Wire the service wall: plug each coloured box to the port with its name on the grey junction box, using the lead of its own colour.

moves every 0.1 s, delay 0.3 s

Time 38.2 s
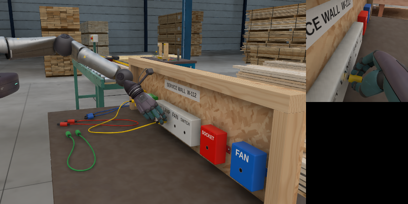C513 R507580520554583517531499405012t510533624i523558625m504562626r490543556l478542551e395508574

hold
R502499501500500499500
R497498497500500500500
R497498496
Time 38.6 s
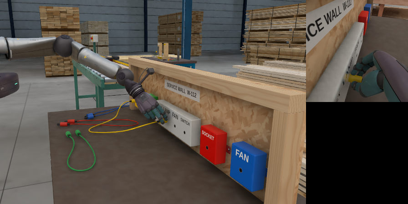C513 R508580520554583517531500405011t510533624i523558624m503562626r490543556l478542551e395508574

hold
R498498498
hold
Rt506531487
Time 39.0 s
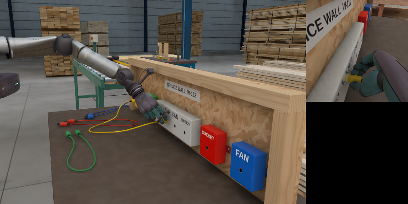C513 R507580520553583517531500405011t511533624i524557624m504562626r490543556l478542551e395507574

Rt504524491i498491497m501487494
R500498498t501508498i499497499m501495498
R501498499t500499500i500501500m500501500
Rt500497500i500503500m499503500
Rt501496500i500506500m499505500
Rt503490499i500512500m500511499r500498504l501498503
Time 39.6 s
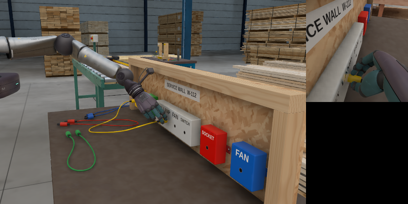C513 R507580520554583517531500405014t511531624i524557625m504562626r490543556l478542551e395506574

R498498499t503491500i500511501m502508500r500499504l500499503
R491490499t503495500m502504500r500498507l501498505
R483480500500499500500m502500500r500499504l500499503
R475475504500494500500r500500503
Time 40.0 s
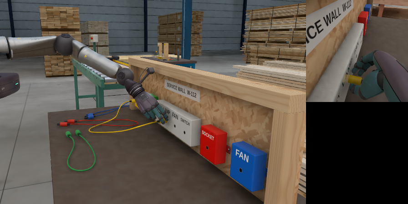C513 R508579520554583517531500405029t513524624i524566625m504570626r490542558l478541552e395507574

R471478508500489500500r500500502l500500502
R473485509500484500500r500500502
R477491509499481500500r500500502
R480493511499479500500r500500502l500500502
